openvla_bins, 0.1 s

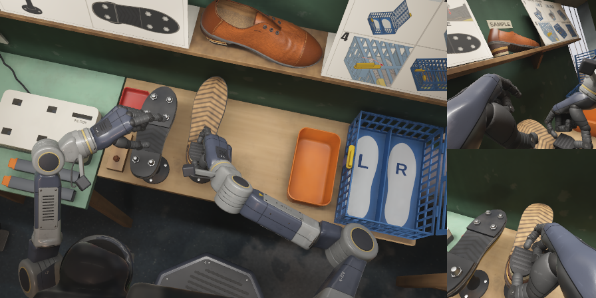R -73 8 1242, -51 11 85, 21 -95 24, 28, tips 16 17 107, 17 76 108, 6 45 65, -10 42 58, -22 41 53. L -163 -40 1105, 72 5 69, -52 70 49, 45, tips 15 -5 124, 15 -88 125, 6 -43 74, -9 -40 66, -21 -39 60. Base. Camera 1407, 0 -28 -96

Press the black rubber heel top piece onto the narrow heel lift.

128 128 129 128 128 128 34 128 128 128 128 128 128 128 128 128 128 128 128 128 128 128 128 128 128 128 128 128 121 128 128 128 128 128 128 128 128 128 128 128 128 128 128 128 128 128 128
